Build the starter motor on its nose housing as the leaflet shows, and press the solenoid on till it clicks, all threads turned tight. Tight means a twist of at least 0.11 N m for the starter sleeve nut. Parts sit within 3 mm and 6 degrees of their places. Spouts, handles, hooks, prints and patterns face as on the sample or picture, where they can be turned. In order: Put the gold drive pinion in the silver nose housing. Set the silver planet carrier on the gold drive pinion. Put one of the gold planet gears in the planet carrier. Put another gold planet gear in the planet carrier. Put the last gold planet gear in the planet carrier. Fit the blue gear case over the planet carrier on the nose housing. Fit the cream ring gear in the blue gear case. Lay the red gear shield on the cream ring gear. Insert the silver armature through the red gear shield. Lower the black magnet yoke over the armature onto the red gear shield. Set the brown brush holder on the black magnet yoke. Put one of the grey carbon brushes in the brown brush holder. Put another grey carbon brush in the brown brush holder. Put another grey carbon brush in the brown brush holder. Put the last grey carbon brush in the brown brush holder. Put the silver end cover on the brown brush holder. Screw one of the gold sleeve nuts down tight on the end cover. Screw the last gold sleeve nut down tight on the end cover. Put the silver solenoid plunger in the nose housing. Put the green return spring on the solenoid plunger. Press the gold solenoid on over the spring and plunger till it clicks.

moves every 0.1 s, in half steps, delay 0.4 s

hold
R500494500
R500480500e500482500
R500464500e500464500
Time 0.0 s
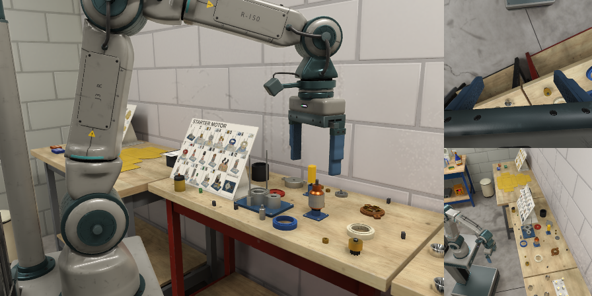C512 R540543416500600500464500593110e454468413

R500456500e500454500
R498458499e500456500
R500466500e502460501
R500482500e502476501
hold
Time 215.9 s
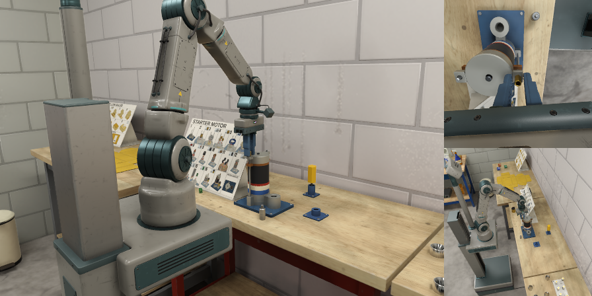C512 R522571551500600500458500409017e477460497

R500500500
hold
hold
hold
hold
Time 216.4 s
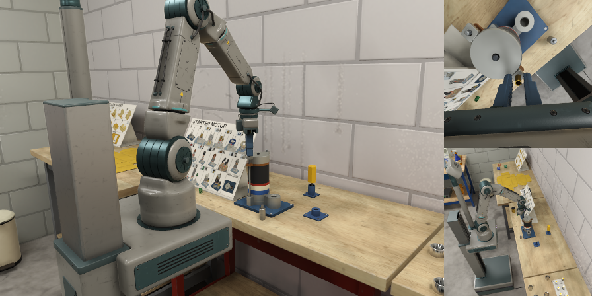C512 R522571551500600500505500400017e478460496

hold
hold
R502500499500500500483
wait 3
R500500500500524500500
R500502500500566500500
R500502500500598500500
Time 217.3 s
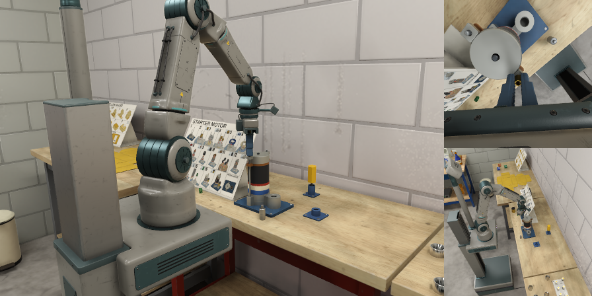C512 R522571551500600500505500400009e478460496

R500502500500608500500e486500508
R500502500500610500500
R500502500500610500500
R500502500500610500500
R499502498500610500500
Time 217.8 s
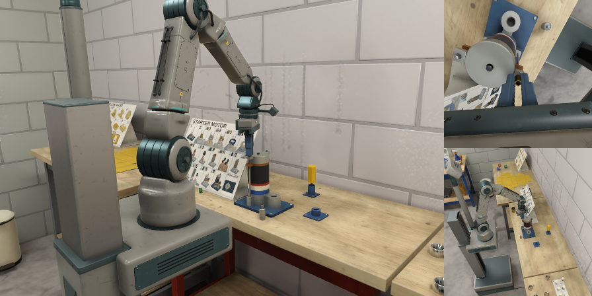C512 R522571551499600500439500421009e477460497

R499502498500610500500
R499502498500610500500
R499502498498610501500
R499502498498608501500e484504515
R499502498498608501500
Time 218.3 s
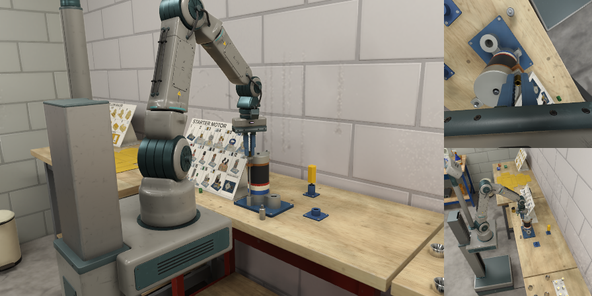C512 R522571551500600501400500510009e474460499

R499502498498610501500
R499502498498610501500
R499502498498610501500
R499502498498610501500
R499502498498610501500
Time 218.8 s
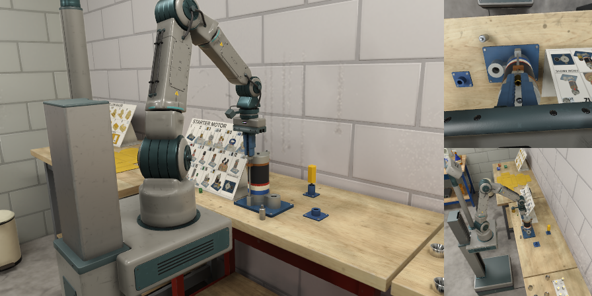C512 R522571551500600501446499584009e471461502

R499502498498610501500e481506521
R499502498500610500500
R499502498500610500500
R499502498500610500500
R499502498500610500500
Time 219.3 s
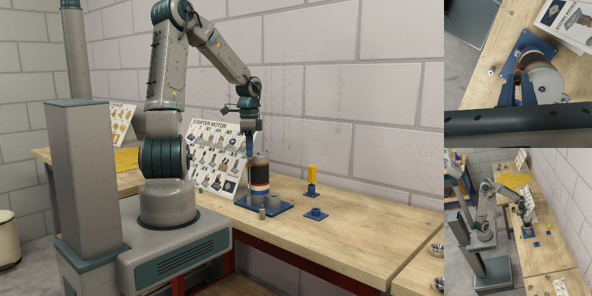C512 R522571551500600500551500586009e467462505

R500502500500610500500e469514532
R500502500500610500500
R500502500500610500500
R500500500500586500500
R500500500500542500500
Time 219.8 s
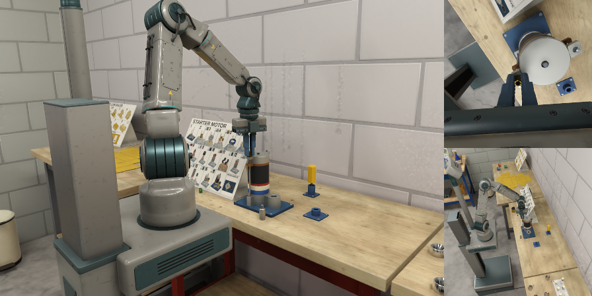C512 R522571551500600500600500503009e461464511

hold
hold
R500500500500500500510
R500500500500500500508
hold
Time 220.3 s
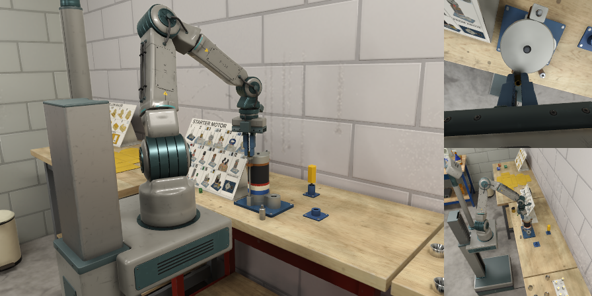C512 R522571551500600501589501455009e456467516

hold
R502500499500494500500
R502500499500458500500
R500500500500420500500
R500500500500400500500
